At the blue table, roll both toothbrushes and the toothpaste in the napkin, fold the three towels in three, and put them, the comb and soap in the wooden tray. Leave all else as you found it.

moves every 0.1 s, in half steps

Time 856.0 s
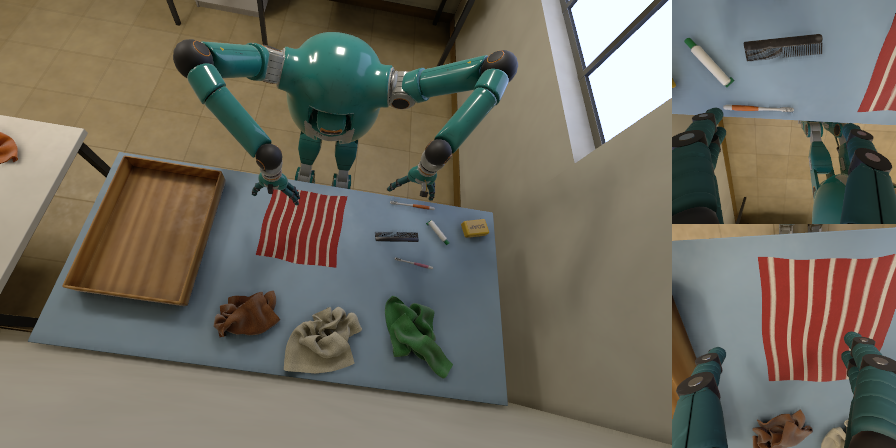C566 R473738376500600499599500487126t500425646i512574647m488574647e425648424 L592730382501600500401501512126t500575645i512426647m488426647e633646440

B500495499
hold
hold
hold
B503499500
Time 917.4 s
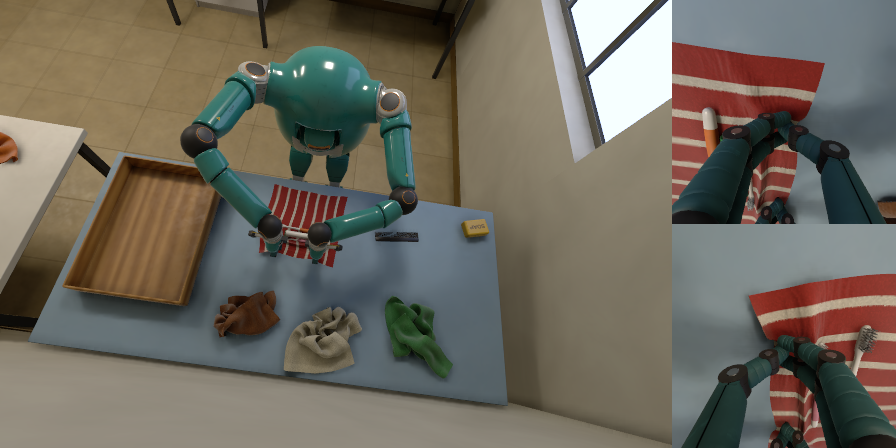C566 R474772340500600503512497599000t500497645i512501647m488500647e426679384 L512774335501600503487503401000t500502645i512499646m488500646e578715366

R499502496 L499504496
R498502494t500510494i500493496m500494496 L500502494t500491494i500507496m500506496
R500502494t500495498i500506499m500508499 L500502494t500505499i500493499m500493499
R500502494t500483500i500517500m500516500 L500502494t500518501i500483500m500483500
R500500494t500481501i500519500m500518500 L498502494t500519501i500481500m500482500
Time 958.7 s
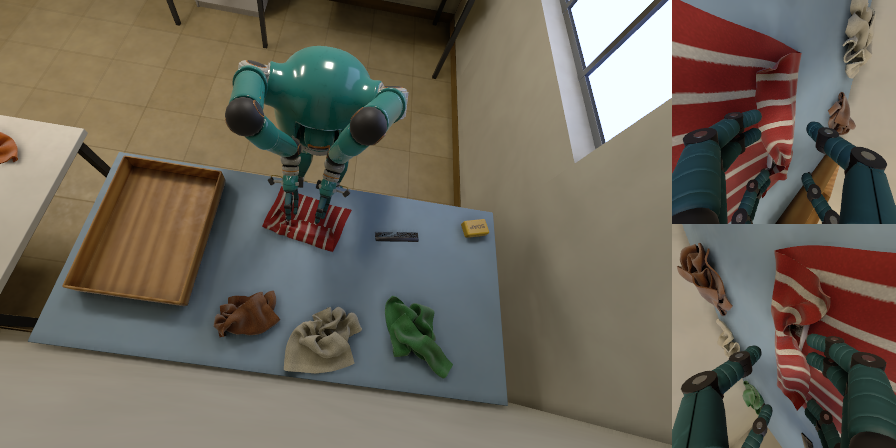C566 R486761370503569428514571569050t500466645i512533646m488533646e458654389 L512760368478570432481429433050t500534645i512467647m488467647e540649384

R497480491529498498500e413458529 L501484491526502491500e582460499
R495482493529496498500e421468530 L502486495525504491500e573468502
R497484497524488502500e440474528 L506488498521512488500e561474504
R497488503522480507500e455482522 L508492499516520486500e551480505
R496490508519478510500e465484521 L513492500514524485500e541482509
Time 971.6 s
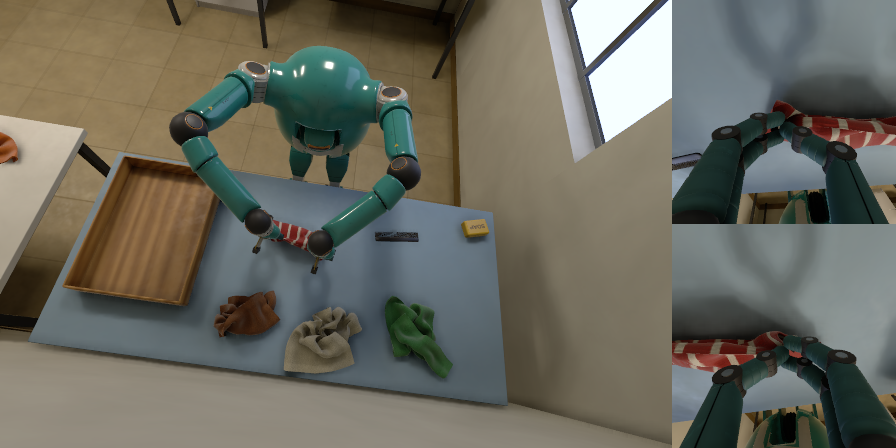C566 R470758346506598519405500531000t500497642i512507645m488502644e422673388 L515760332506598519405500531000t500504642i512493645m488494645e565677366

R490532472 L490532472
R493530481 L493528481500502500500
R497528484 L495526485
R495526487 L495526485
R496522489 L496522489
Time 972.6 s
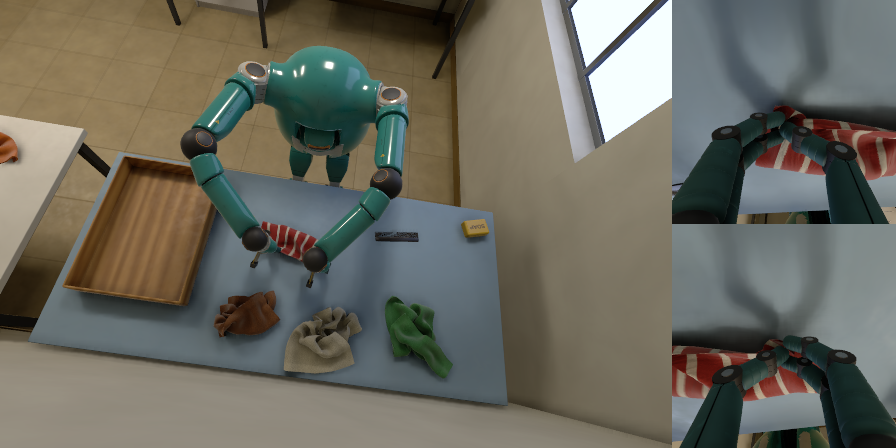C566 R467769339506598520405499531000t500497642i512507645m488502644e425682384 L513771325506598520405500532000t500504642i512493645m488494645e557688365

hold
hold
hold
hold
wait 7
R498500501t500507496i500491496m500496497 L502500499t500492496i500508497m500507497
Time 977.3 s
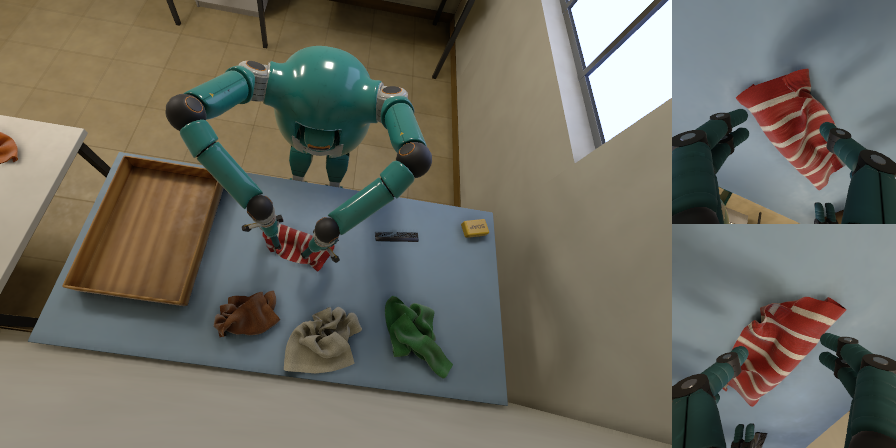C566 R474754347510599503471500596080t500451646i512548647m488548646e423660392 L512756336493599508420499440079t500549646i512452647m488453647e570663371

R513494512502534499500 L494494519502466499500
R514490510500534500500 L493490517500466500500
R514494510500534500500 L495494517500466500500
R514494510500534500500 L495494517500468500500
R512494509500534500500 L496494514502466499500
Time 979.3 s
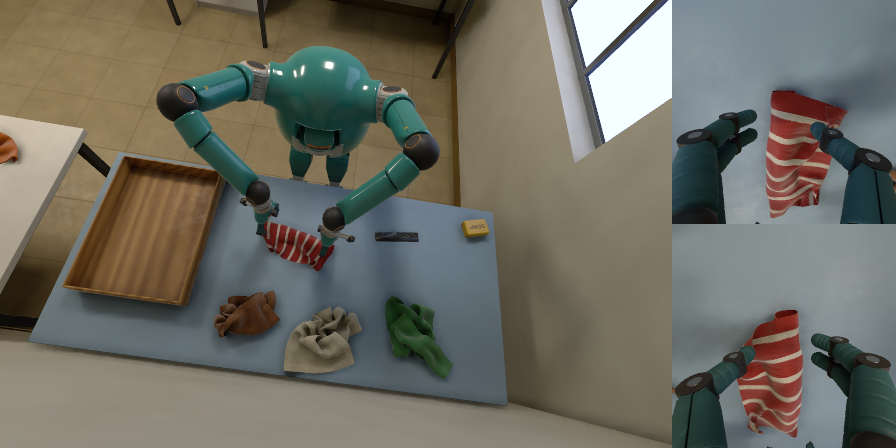C566 R466760360503600501532498595061t500460645i512537647m488538646e417658397 L521763342498600502468501405057t500537645i512463646m488463646e574659373

R489524506t500507499i500495499m500494499 L508524499t500501500i500500501m500500501
R496524501501500502500t500500501i500502500m500500501 L502524499499500498500i500501500
R501524502t500499500 L499524498i500499500m500499500
R500522500 L499524498
R500522500m500501500 L500524500
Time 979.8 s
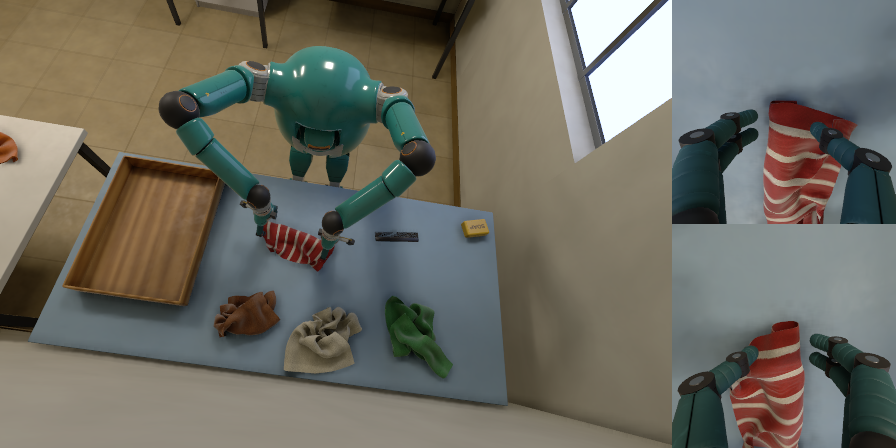C566 R464767361501600502532498595057t500462645i512536646m488536647e418661394 L522769342501600502468502405058t500538645i512463647m488463647e572663371

R500522500 L500520500
R500518500 L500516500
R500512500 L500514500
R500506500
hold
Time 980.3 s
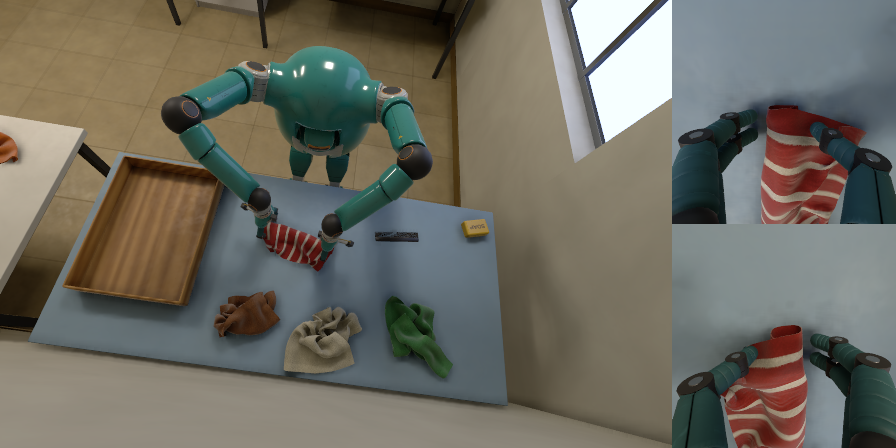C566 R464771361501600502532498595058t500462645i512537646m488537647e419663393 L522773342501600502468502405058t500538645i512463647m488463647e571666370

Lt500500501
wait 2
Rt500505500i500495500m500495500 Lt500495500i500505500m500505500
hold
Rt500505500m500495500 Lt500495500i500505500m500505500
Rt500505500i500495500m500495500 Lt500495500i500505500m500505500
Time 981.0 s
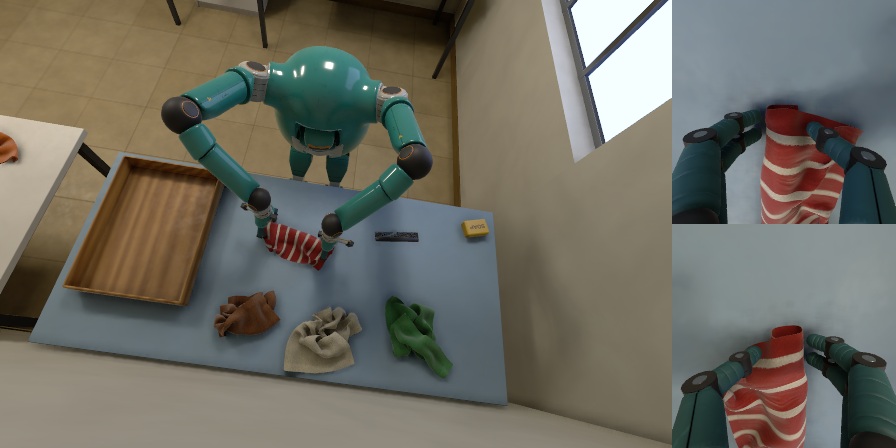C566 R464771361501600502532498595049t500467645i512532646m488532647e419663393 L522773342501600502468502405049t500533646i512468647m488468647e571665370

Rt500505500i500495500m500495500 Lt500495500i500505500m500505500
Rt500505500m500495500 Lt500495500i500506500m500505500
Rt500505500i500495500m500495500 Lt500495500i500506500m500505500
Rt500505500i500496500m500495500 Lt500495500i500506500m500505500
Rt500505500i500496500m500495500 Lt500495500i500506500m500505500
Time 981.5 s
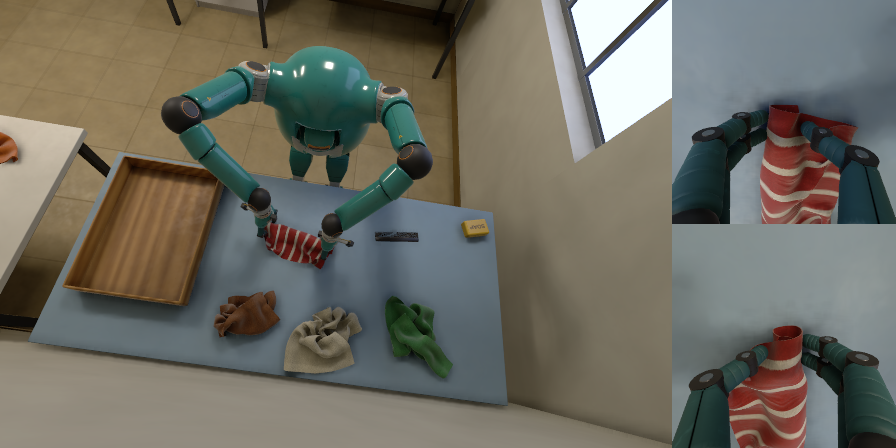C566 R464771361501600502532498595034t500474645i512526646m488525647e419663393 L522773342501600502468502405034t500527646i512476647m488475647e571665370

Rt500505500i500496500m500495500 Lt500495500i500506500m500505500
Rt500505500i500496500m500495500 Lt500495500i500506500m500505500
Rt500505500i500496500m500495500 Lt500495500i500506500m500506500
Rt500505500i500496500m500494500 Lt500495500i500506500m500506500
Rt500505500i500496500m500494500 Lt500495500i500506500m500506500
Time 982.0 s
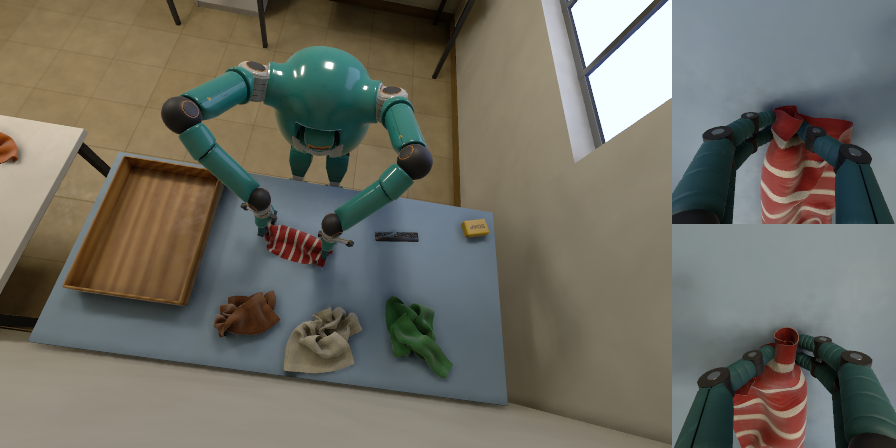C566 R464771361501600502532498595021t500481645i512520646m488518647e419663393 L522773342501600502468502405020t500520646i512484647m488482647e571665370

Rt500505500i500496500m500494499 Lt500495500i500506500m500506500
Rt500505500i500496500m500494499 Lt500495500i500506500m500506500
Rt500505500i500496500m500494500 Lt500495500i500506500m500507500
Rt500505500i500496500 Lt500494500i500507499m500507499
Rt500505500i500496500m500495500 Lt500494500i500507499m500508499
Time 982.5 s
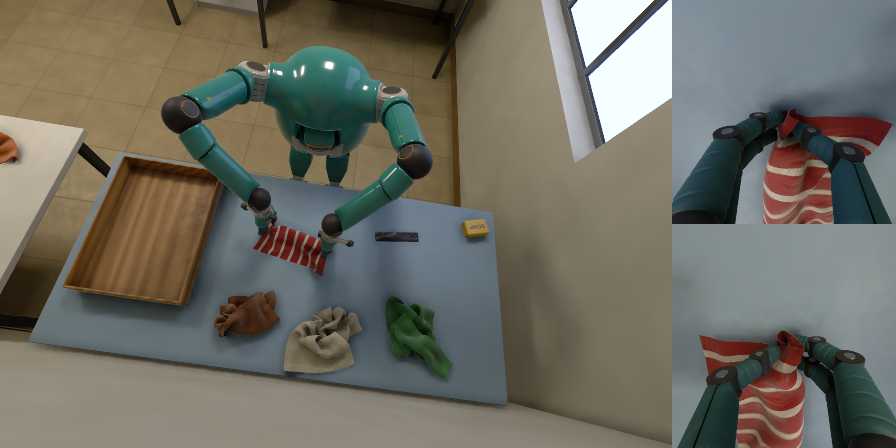C566 R464771361501600502532498595008t500488646i512515646m488511647e419663393 L522773342501600502468502405009t500516646i512492647m488487648e571665370

Rt500505500i500496500m500494499 Lt500499499i500507499m500504498
Rt500505500i500496500m500494499 Li500506500
Rt500506500i500496501m500494500 Lt500496498i500501499m500505498
Rt500507499i500495500m500494499 L500504500t500489497i500505497m500509497
Rt500502499i500494500m500493499 Lt500483494i500509495m500513495
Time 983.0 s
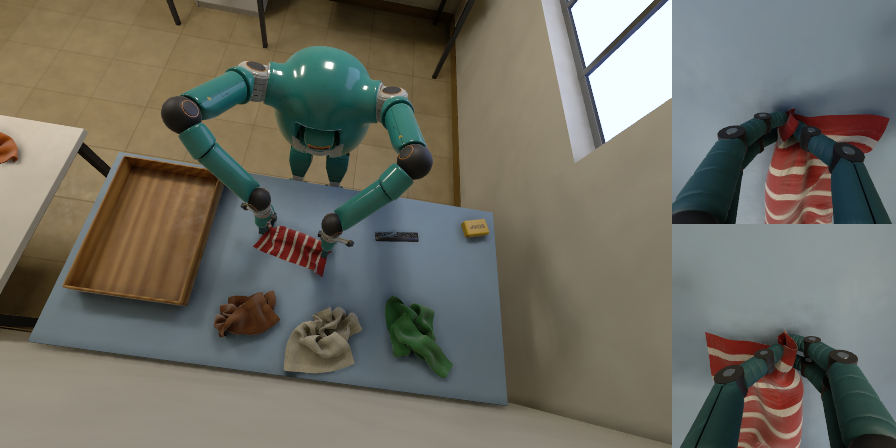C566 R464771361501600502532498595001t500491647i512511648m488509648e419663393 L522773342501600502468502405005t500515646i512496646m488488647e571665370

Ri500493499m500497498 Lt500480492i500512494m500516494
Ri500493499
Ri500492499m500498499
Ri500492499 Lt500483492m500516493
Rt500508497i500495497m500495498
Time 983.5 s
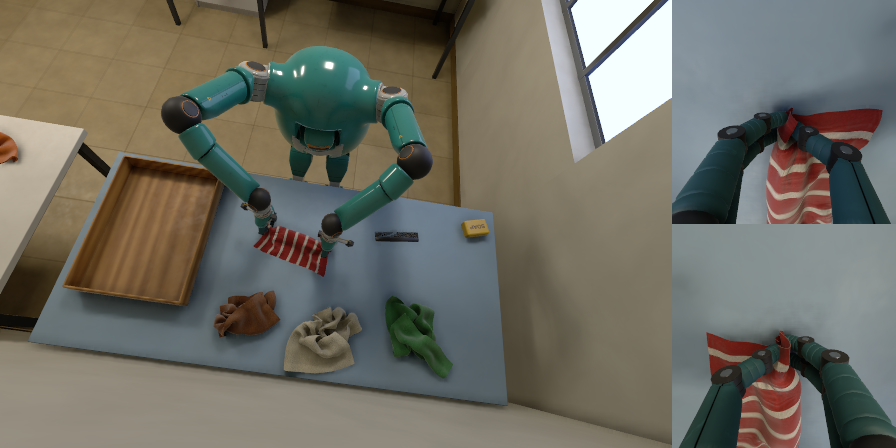C566 R464771361501600502532498595001t500489647i512505648m488508648e419663393 L522773342501600502468502405003t500513646i512496646m488488647e571665370

Rt500515494i500491495m500490496
Rt500520490i500487492m500485493
Rt500520490i500485493
R500502500
hold
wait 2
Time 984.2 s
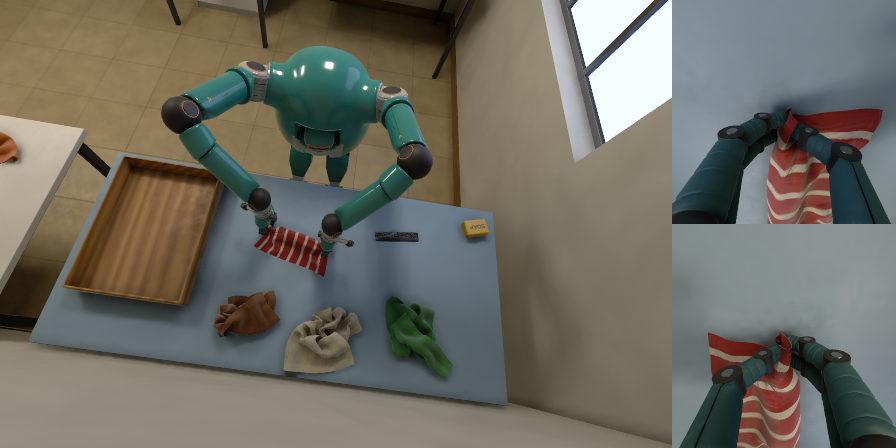C566 R464771361501600502532498595000t500491647i512506648m488508647e419663393 L522773342501600502468502405003t500513646i512496646m488489647e571665370

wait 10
R500504500
hold
L502506499
hold
hold
hold
hold
hold
hold
hold
hold
hold
R499494498 L500496500
R499486498498500501500 L501488502498498501500
R500478500 L501480502
R500474500498498501500 L503476501498498501500
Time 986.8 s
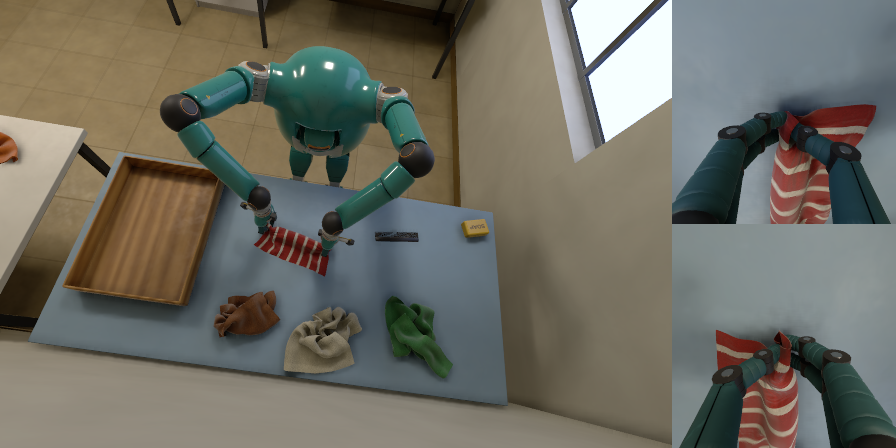C566 R464768360500600501532499595000t500491647i512506648m488508647e418662394 L522771342500600501469501405000t500511645i512496646m488490647e572663371

R501470497498496501500 L501470502498496501500m500514494
R500468494500494500500 L501466504498494501500
R499464492500492500500 L500464506500492500500
R497462491501492502500 L501462508502492499500
R498460488500492500500 L501460510502492499500
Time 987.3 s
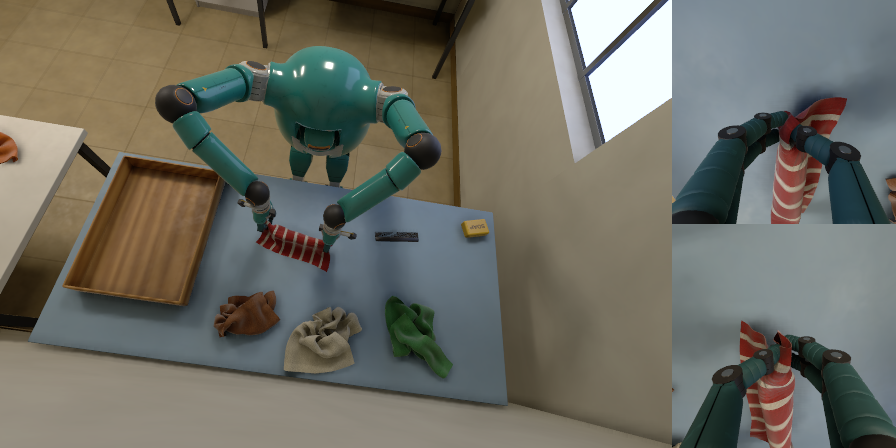C566 R464759359500600500526500597000t500491646i512506647m488508647e416658397 L522761344500600500474500403000t500509644i512497646m488492646e575657374

R498462488500492500500 L504464511500492500500t500489495i500509496m500510496
R497470491500492500500 L503470509500492500500e518488509
R500476494500492500500 L502476506500492500500m500510496e518496504
R501486496 L501488502i500510495e509500501
L500496500t500488494
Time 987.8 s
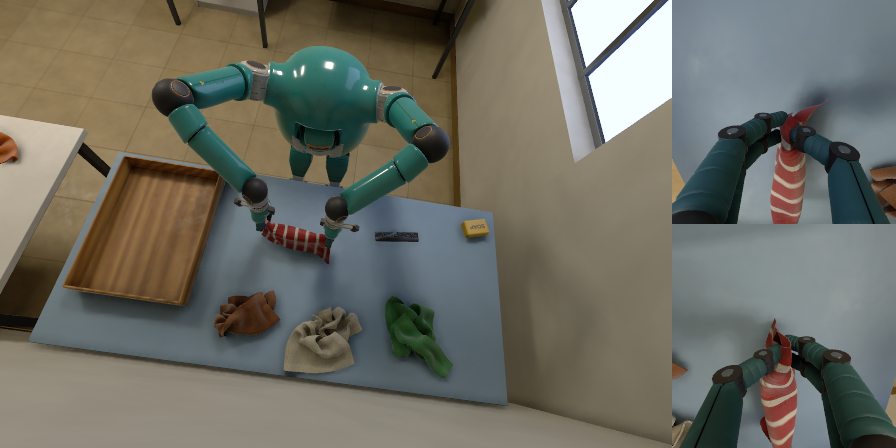C566 R464751356500600500520500598000t500491646i512506647m488508647e415656399 L523754346500600500481500402000t500509644i512496646m488493646e578654376

Lm500510495
Li500511495m500511495
Lt500487494
hold
R496500499 L496498501
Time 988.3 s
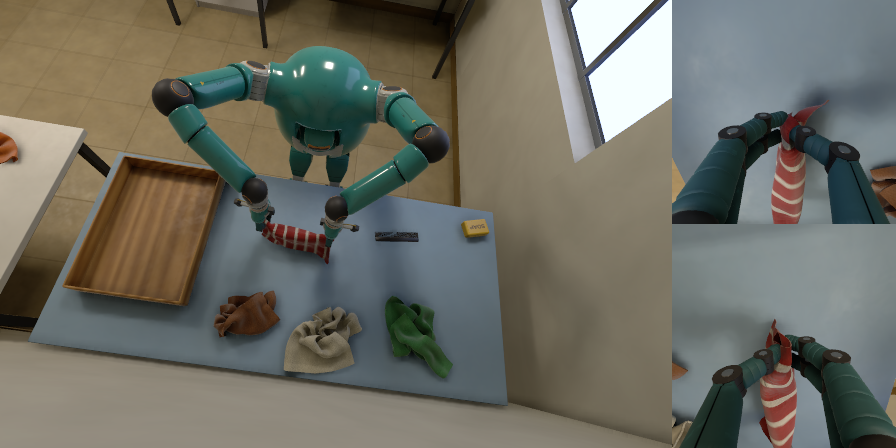C566 R464751356500600500520500598000t500491646i512506647m488508647e415656399 L523754346500600500481500402000t500509644i512496646m488493646e578654376

R477492495498496501500 L479492501498498501500
R459484491496494501500 L462484501494494500500
R447480489494494500500e468494528 L449480501494492500500
R443480488494494500500e466494531 L443480501494494500500
R442484485494494502500e466500529 L442484499494494502500
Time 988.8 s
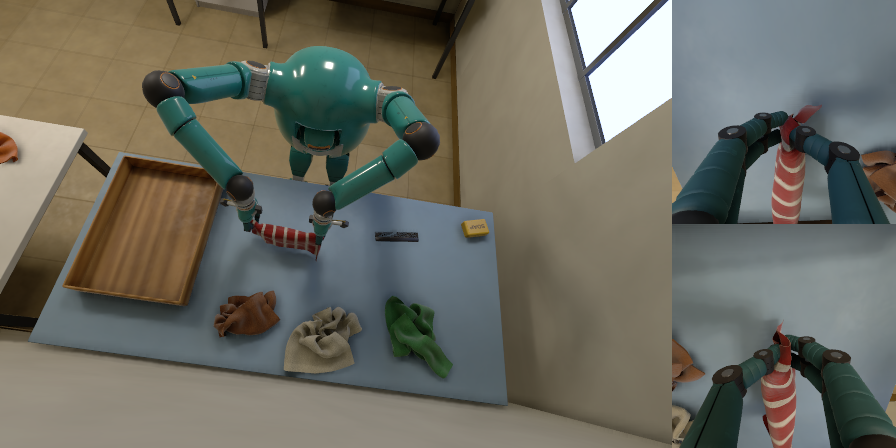C566 R453747354500600496515504599000t500491646i512506647m488508647e408655405 L512750345500600496485496401000t500509644i512496646m488493646e570652376

R441490483492494503500 L444488497494494502500
R443496482490496501500e459518527 L444494492490498501500
R442500480486500503500e457522528 L444498486486500503500
R441504478484500503500e465516527 L444504479484500503500
R447504476484500502500e474510524 L446506474484500502500
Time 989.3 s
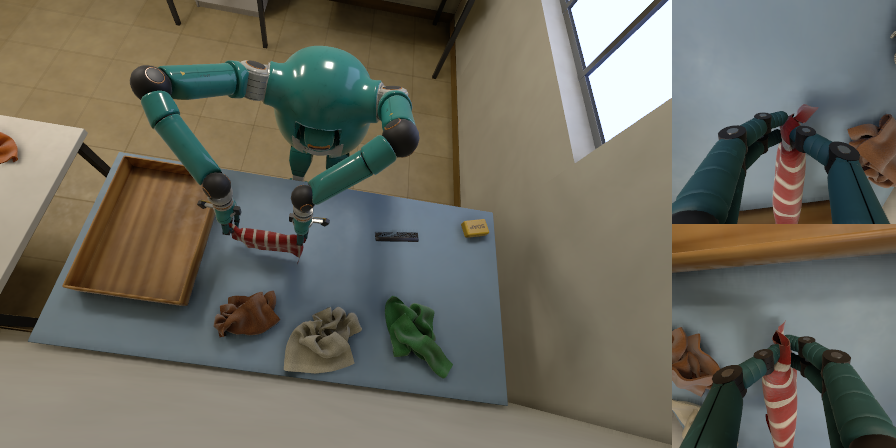C566 R436746348498599485512515598000t500491646i512506647m488508647e397659412 L496748342498599485488485402000t500509644i512496646m488493646e557652377

R457506473485500501500 L456506471484500502500
R466506470484500503500 L466506470484500503500
R477512470482500504500e487516505 L476512468482500504500
R485516469480500503500e484524503 L484516467480500503500
R486522467480500503500 L486520467480500503500e480514498
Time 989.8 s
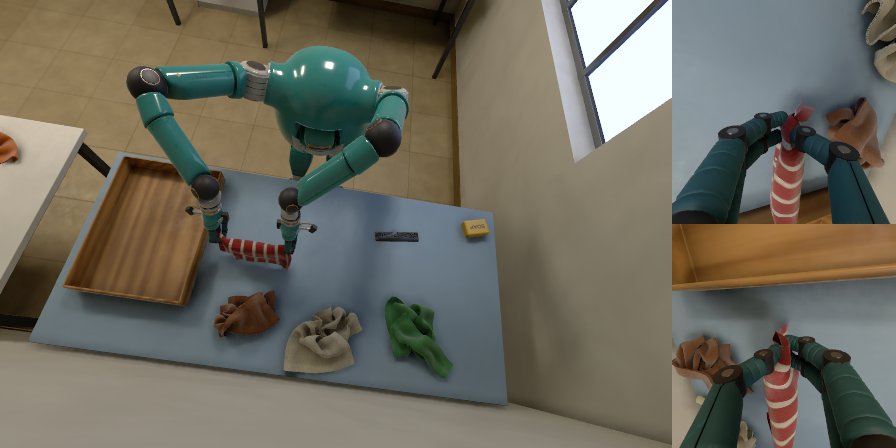C566 R428749339496595470512531594000t500491646i512506647m488508647e393663414 L487751333496595469488469406000t500509644i512496646m488493646e546654378

R488528466480500503500 L488526466480500503500e485522493
R490530465480500503500 L490530465480500503500e487524492
R491532467480500503500 L492532467480500503500e486528490
R493530468478500504500 L493532468478500504500e490530489
R494528472478500504500 L494530470478500504500e493532487
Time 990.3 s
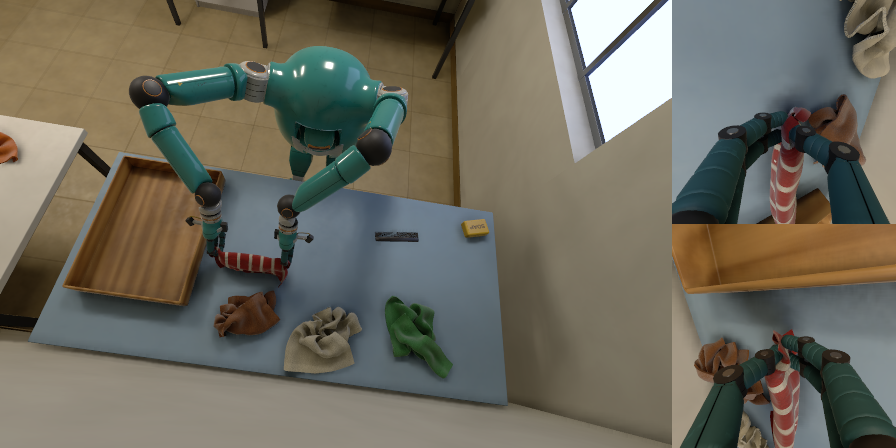C566 R425757329493587452511549587000t500493646i512505647m488507647e393668411 L485759323494587452489451413000t500509644i512496646m488493646e543662376

R495530474482500502500 L494528472482500502500
R497528473484500502500 L496526472484500503500e492530490
R497528473484500502500 L497528473484500503500e495534487
R497526473484500502500e497520492 L497528473484500502500e494536489
R496524476484500502500e497532491 L496526476484500502500e499538490
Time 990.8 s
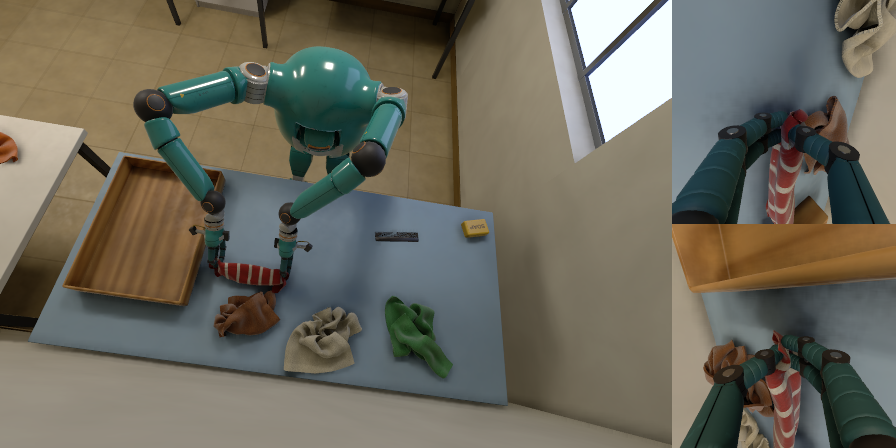C566 R424765322492578439510562578000t500493646i512505647m488507647e394675407 L484767315492578438490438422000t500509644i512496646m488493646e541671373

R496524478484500502500 L495522479484500503500e504542486
R496524482484500502500 L498522482484500502500
R498518488486500503500 L500520487485500501500
R499504492490500501500 L499506492490500501500
hold
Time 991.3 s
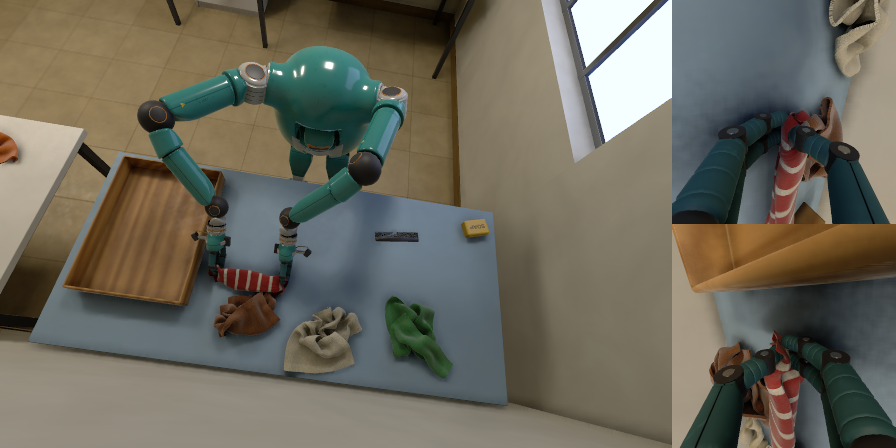C566 R423769317491570429509572569000t500493646i512505647m488506647e392684406 L483771311491570429491428431000t500509644i512496646m488493646e540679371

hold
hold
hold
hold
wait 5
R500500500502500499500t500516491i500487493m500488494 L500498500t500488494m500510495
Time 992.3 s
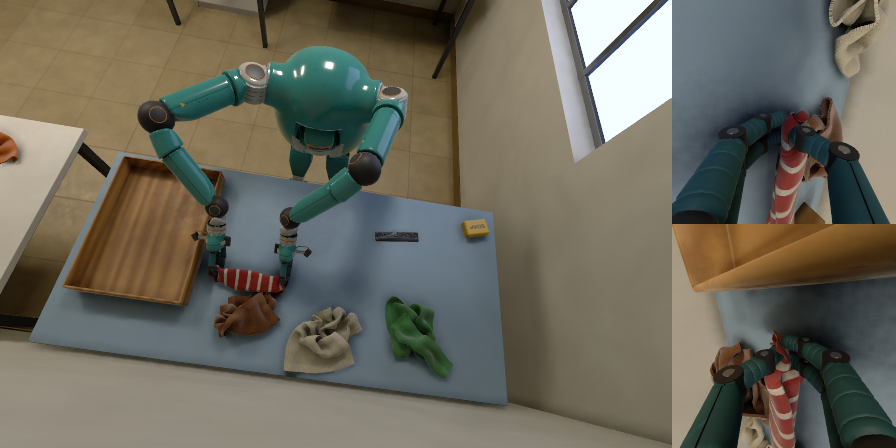C566 R423769317491569429509572569000t500493646i512505647m488506647e392684406 L483771311491569429491428431000t500509644i512496646m488493646e540679371

R497498499t500507495i500495496m500495497 L500498500502500499500t500495497i500503497m500504497
R497498499502500499500t500494499i500507499m500506500 L501496497t500505501i500491500m500493500
R497498499t500487500i500513500m500512500 L501496497503500501500t500511501i500485500m500488500
R497496499503500501500t500486501i500514500m500513500 L501496497504500501500t500512502i500485501m500488501
R497496499t500491501i500510500 L502496499i500490501
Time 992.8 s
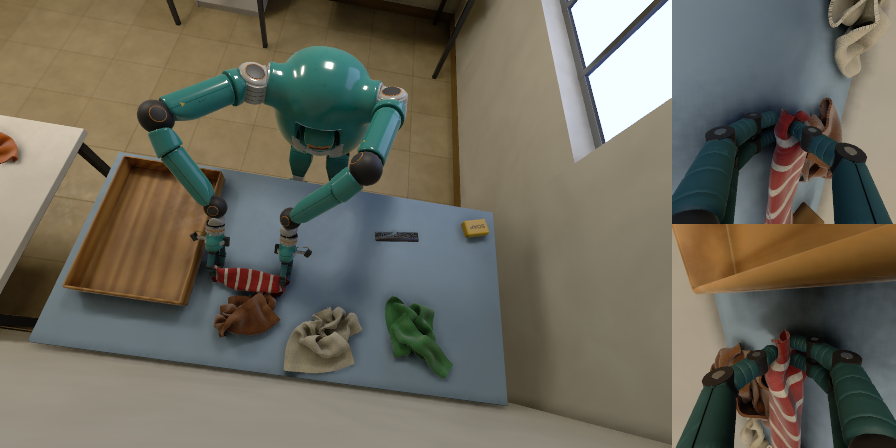C566 R423769317491571430509570570016t500483645i512515646m488515646e392683406 L483771310491571430491430429016t500517645i512484646m488484646e541678371

R499494498502500499500i500504500m500504500 L504496499502500499500t500503501i500496501m500497501
R496496499504500499500t500496500i500504500m500504500 L506496498502500499500t500504500i500496500m500496500
R490496501504500499500t500494500i500506500m500506500 L510494499504500499500t500506500i500494500m500494500
R484496503506500498500 L515496499506500500500
R479494505506500500500 L522496501506500500500
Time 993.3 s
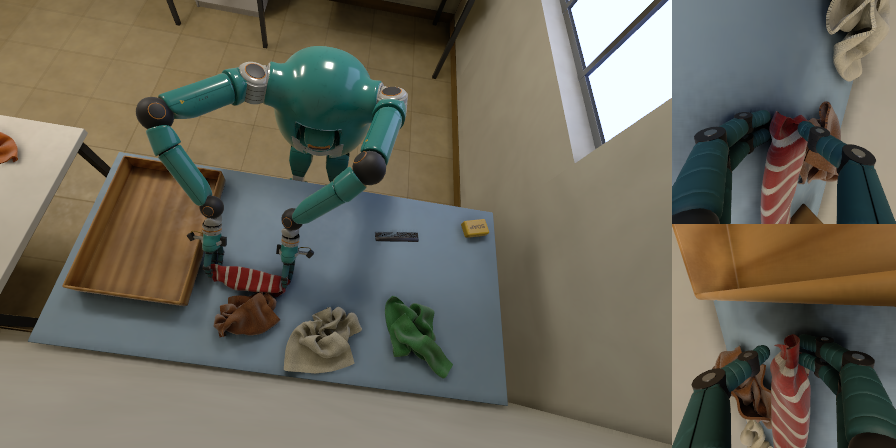C566 R420767317492573433510568573032t500475646i512524646m488524646e392681407 L486769310492573433491432427032t500525646i512476647m488476647e543676370

R475494507506500500500e498484507 L528494501506500498500
R478494510506500500500e497480510 L524494502506500498500
R484490508506500498500t500496500i500505500m500504500 L518492502506500500500t500504500i500496500m500496500
R494484506512500498500t500492500i500508500m500508500 L508484506512500498500t500508500i500492500m500492500
R503474508518500498500e507476502 L503472508518500498500e508474506
